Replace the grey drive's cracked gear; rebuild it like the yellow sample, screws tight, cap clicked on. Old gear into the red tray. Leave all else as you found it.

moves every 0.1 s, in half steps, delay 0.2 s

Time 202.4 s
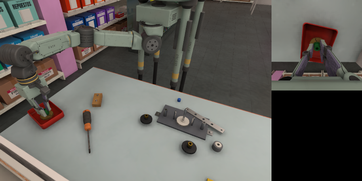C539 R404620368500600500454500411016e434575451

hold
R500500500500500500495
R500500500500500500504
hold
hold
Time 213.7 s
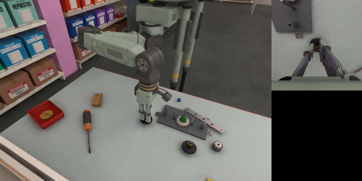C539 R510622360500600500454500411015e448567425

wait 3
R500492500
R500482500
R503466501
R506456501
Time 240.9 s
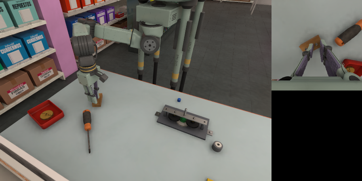C539 R453621386500600500454500411020e432572474

hold
R500500500500500500480
hold
hold
hold
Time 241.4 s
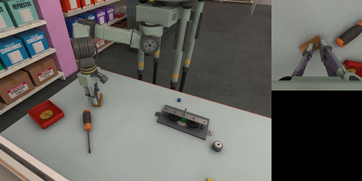C539 R453622386500600500454500411017e432572474

hold
hold
hold
hold
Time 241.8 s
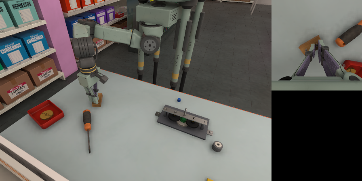C539 R453622386500600500454500411008e432572474

hold
hold
R500492500
R500482500
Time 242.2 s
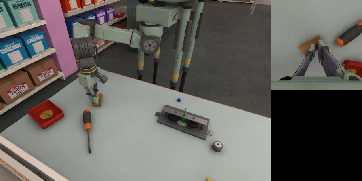C539 R453622386500600500454500411007e432572474

R500470500
R504462500
R520452494
R542450485
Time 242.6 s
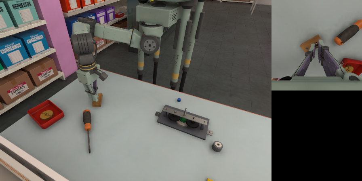C539 R453616386500600500454500411007e433569473

R572458475
R595468467
R609478463
R608484461
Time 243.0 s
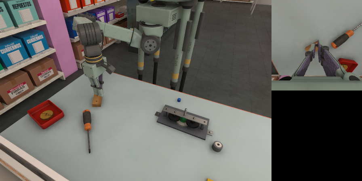C539 R466608382500600500454500411007e435563465

R611488462
R611488462
R609488463
R609490463
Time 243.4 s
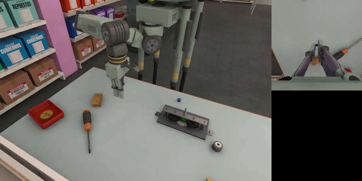C539 R489604374499600500454500411007e440557448

R611490462e541494409
R608490461e544510405
R608490461e553504409
R608490461
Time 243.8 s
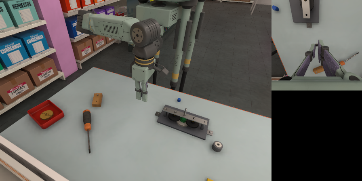C539 R512602366500600500454500411007e449554430

R609488463
R611488462
R611494462e576516418
R608500461e579526420
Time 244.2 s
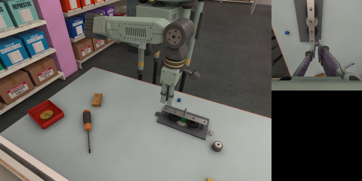C539 R535600359499600501454500411007e464551413

R607514462
R595526467
R570542476
R540552484
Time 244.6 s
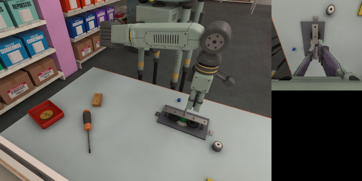C539 R557602351499600501454500411007e482555398

R513542494
R503524498
R497510499
hold
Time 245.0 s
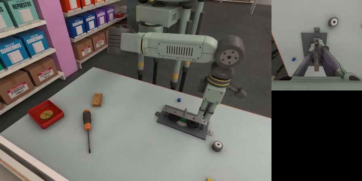C539 R562610349500600500454500411007e485559395

hold
hold
R506502498
R508504497
R505510497
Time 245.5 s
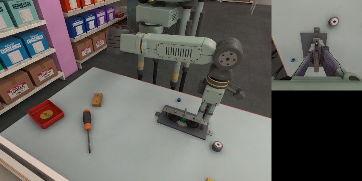C539 R562611349500600500454500411007e485559395

R502514499
hold
hold
hold
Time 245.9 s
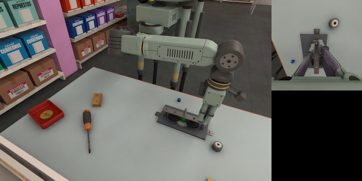C539 R563613349500600500454500411007e485560394

R499504498
R499510498
R500508500
hold
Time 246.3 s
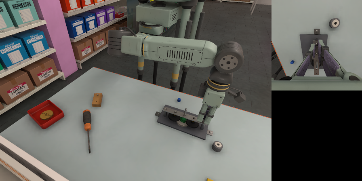C539 R563614349500600500454500411007e485561394

hold
R500498500
R500496500
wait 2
R500496500500500500510
R500496500500500500505
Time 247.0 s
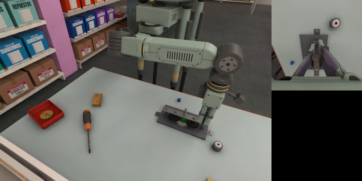C539 R563614349500600500454500411007e485561394

hold
hold
R500498500
R500494500
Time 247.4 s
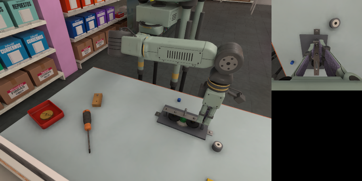C539 R563614349500600500454500411012e486561394

R500492500
hold
hold
hold
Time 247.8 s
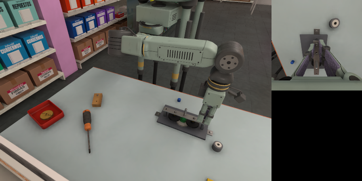C539 R563613349500600500454500411012e486560394

R500490500
R498478501500500500511
R485458507
R468446513
R438452526
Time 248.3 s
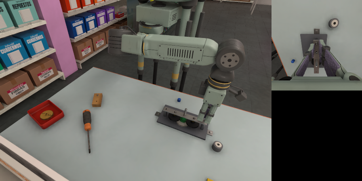C539 R563610349500600500454500411016e485558395

R417468537
R400486543
R396496546
R396506546
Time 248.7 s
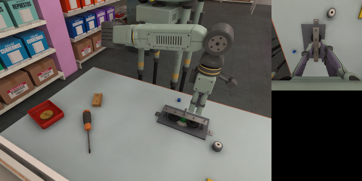C539 R549601355500600500454500411023e472555405

R398508545
R398510545
R398510545
R395512544
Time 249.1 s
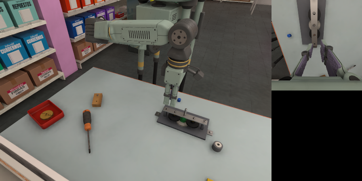C539 R528602364500600499454500411023e455557420

R398510545e441532581
R398510545
R396510546e456510598
R396510546e466492605
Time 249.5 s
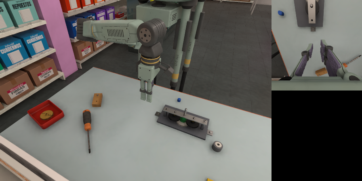C539 R507604373500600499454500411023e442563437

R398510545e471502602
R401508542e477512593
R398510545e487498599
R396512546e493498595
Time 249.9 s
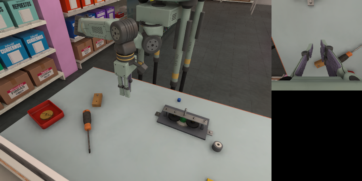C539 R485606382500600500454500411023e435564458

R400514543e493514585
R403524541e496522574
R409532540e504502573
R436534527e506494553
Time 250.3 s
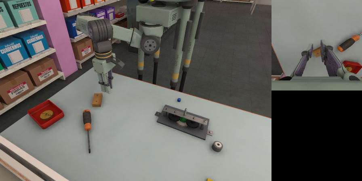C539 R464609391500600500454500411023e434567477

R463530517
R487520506
hold
hold
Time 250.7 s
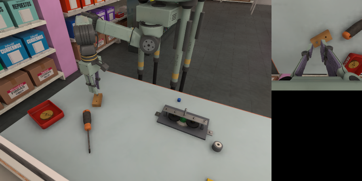C539 R452615396500600500454500411023e434567484

hold
hold
R502510499500500500496
R502518499
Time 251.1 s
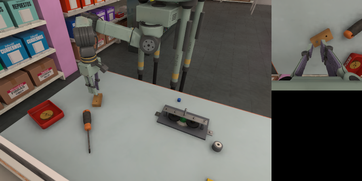C539 R452616396500600500454500411023e434567484

R502522499
R502522499
R500518500
R500516500
